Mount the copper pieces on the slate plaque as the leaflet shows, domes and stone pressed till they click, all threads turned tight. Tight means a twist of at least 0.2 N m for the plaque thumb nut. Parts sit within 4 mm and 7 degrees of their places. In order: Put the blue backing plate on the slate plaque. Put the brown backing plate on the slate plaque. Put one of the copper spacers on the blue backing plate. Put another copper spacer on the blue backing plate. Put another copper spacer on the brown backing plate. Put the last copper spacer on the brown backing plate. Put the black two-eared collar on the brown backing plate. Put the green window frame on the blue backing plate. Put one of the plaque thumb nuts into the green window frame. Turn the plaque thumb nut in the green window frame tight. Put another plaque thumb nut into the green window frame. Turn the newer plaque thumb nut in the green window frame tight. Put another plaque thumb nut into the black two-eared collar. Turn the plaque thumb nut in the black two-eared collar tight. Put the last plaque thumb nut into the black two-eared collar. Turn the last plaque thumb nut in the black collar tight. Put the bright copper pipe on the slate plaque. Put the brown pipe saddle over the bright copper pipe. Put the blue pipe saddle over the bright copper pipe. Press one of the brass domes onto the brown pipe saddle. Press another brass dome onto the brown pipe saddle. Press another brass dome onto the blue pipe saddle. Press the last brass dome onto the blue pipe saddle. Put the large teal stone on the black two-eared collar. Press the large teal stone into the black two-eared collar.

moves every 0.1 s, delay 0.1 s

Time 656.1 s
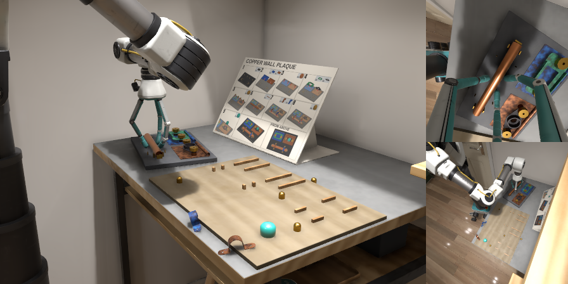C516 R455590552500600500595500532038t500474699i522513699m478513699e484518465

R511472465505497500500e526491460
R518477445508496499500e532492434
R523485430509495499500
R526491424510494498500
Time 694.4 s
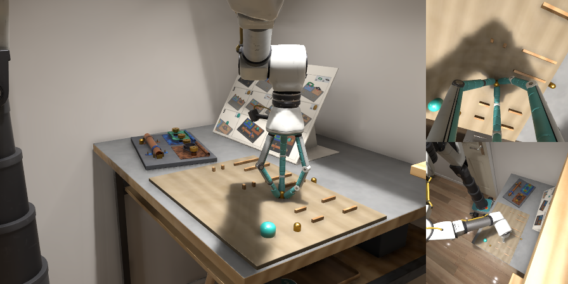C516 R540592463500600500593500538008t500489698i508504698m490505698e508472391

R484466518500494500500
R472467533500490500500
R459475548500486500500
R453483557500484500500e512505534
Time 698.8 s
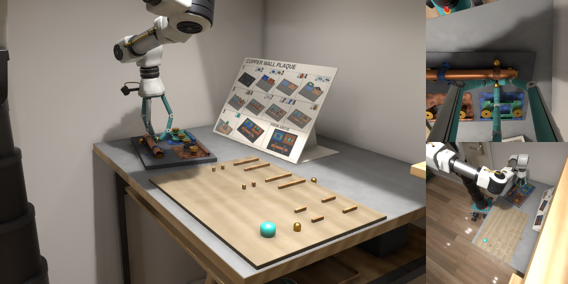C516 R454592567505600504519495598008t500490698i507505698m489506698e488491486

R498495499
Rt499510497i483493493m521489490
hold
hold
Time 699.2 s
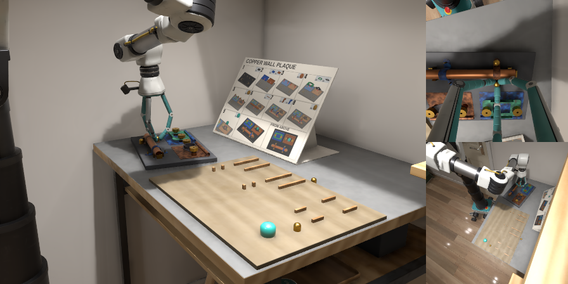C516 R454591567505600504519495598008t500490698i508505698m490506698e489491486

hold
R499496500
R499494500
R499493500
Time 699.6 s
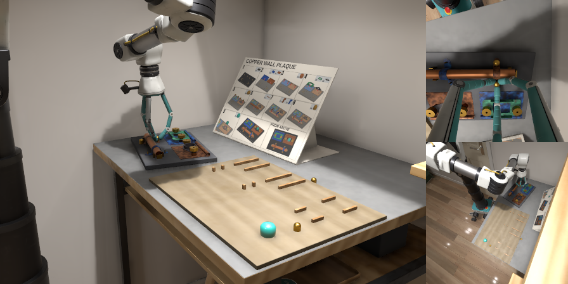C516 R454590567505600504518495598008t500489698i508505698m490506698e489490486

R499493500
R499493500
R499493500
Rt499510497i482495493m519488491e501495502
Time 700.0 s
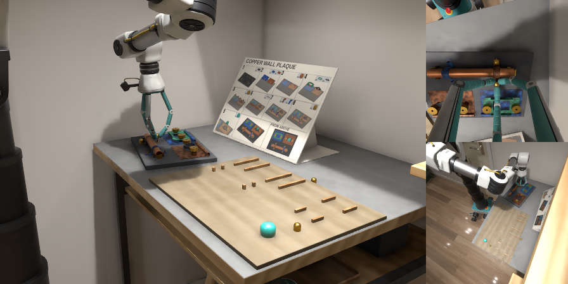C516 R454588567505600504518495598008t500489698i508505698m490506698e490489486

hold
hold
hold
hold
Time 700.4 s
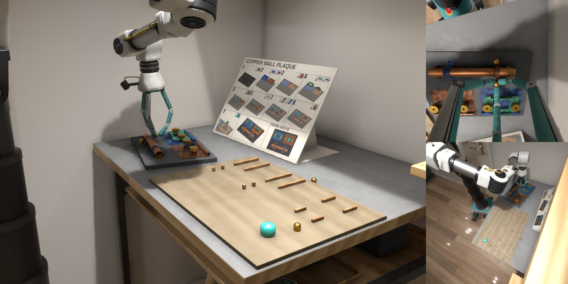C516 R454588567505600504519495598008t500489698i508505698m490505698e490488486

hold
hold
R499500499
hold
hold
Rt499510496i483494493m520490491
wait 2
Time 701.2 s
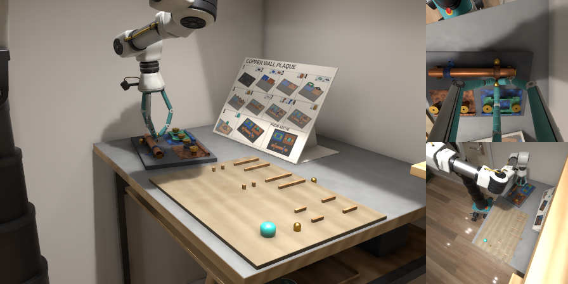C516 R454588567505600504519495598008t500489698i508505698m490506698e490488486

R498500501t499511496i480493492m524487489
R498501501499500499500t499512496i479492491m524487488
R498503501t499512496
R499504500t499512496m523487489
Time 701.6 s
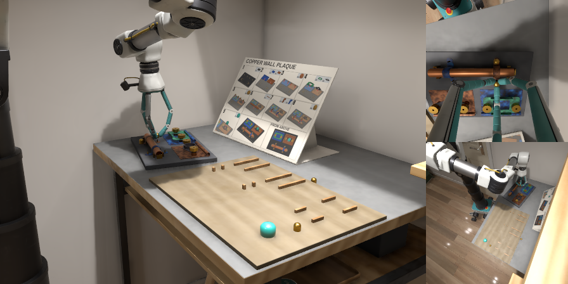C516 R454588567505600503519496598008t500489698i508505698m490506698e489489486

R499504500
R499504500
R499505500
R499506500
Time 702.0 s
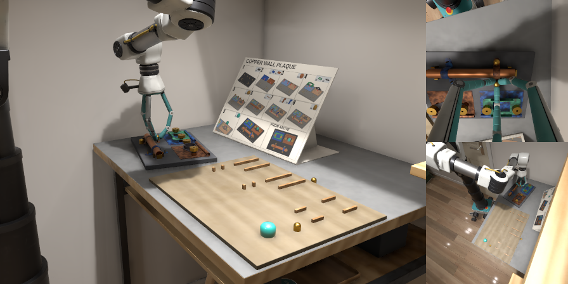C516 R454590567506600503519496598008t500489698i508505698m490506698e489490487

R499507500
R498508500
R498509500
R499511500
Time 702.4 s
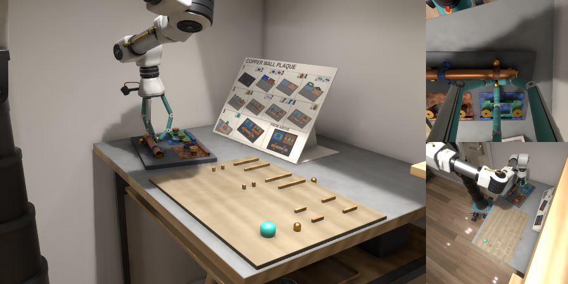C516 R454592567506600503519496598008t500489698i507505697m490505698e488491487

R499512500
R499510499t500515494i481488491m521489491
R499505499
R499500499
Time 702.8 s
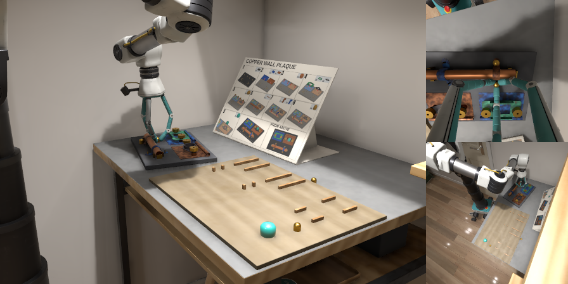C516 R454592567505600503518496598008t500489697i506505697m489505698e488491487

R499497499500500500500
R499496499
hold
R498496500
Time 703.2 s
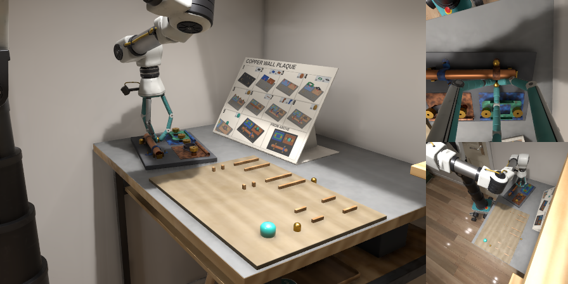C516 R454592567505600503519496598008t500489697i507505697m489505698e488491486

hold
hold
R499497500t500507498i490494496m511494496
Rt500501500i499500500m501500500
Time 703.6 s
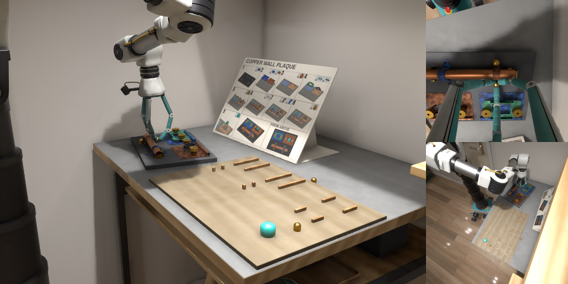C516 R454592567505600503519496598008t500489697i507504698m489505698e488491486

R499498500t500499500i500501500m499500500
hold
R498498500t500501499i499500499
R498496499
R498493499
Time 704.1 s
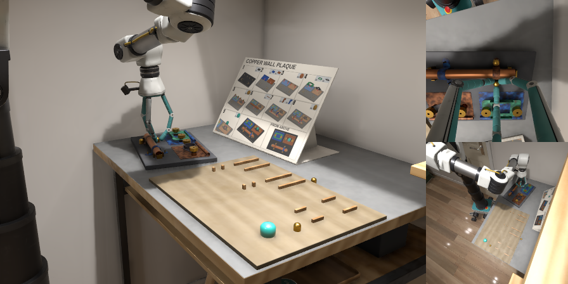C516 R454591568505600504518496598012t500487698i509506698m488506699e488491486

R498490500m501500499
R499491500i498499499m502500499
R499495500i499499500
Rt500499501i504502501m499501501
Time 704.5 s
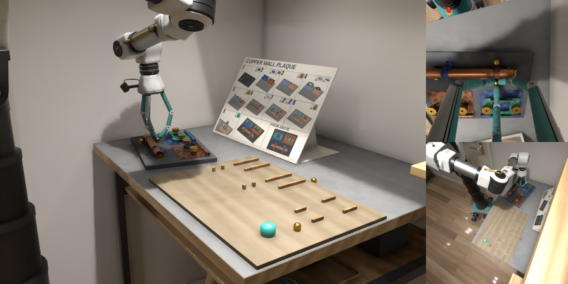C516 R454589567505600504518495598009t500489697i507505697m489506698e489490486

Rt500497502i505502502m498501502
Rt500497502i505502502
Rt500497501i503501501m499501501
R500494498m499501500
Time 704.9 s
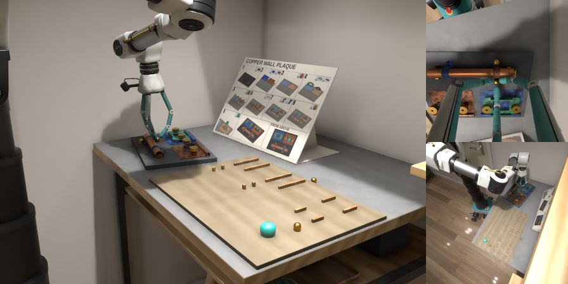C516 R454589567505600503518496598016t500486699i512507699m487507700e489490486

R502484495e508489497
R509478483t500497500i503502500m497502500e518484486
R520478465i503502500
R531484448499499501500
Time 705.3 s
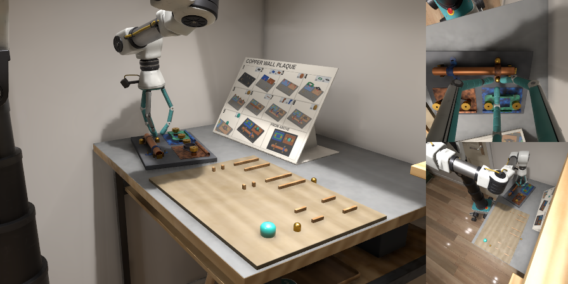C516 R456584564505600504518495598021t500483699i514508699m485509700e494485482

R538490438t500499500
R540494433e536489434
R540497431e531489432
R541498431e526488430
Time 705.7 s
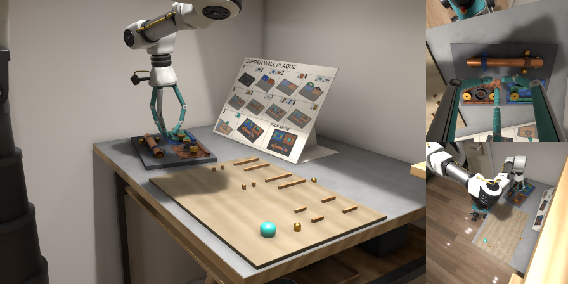C516 R469581544504600504518496598025t500481699i516509699m484509700e507482460

R541499431498499501500e521489427
R541499431e516488426
R540499430e511487425
R540499430e506485425
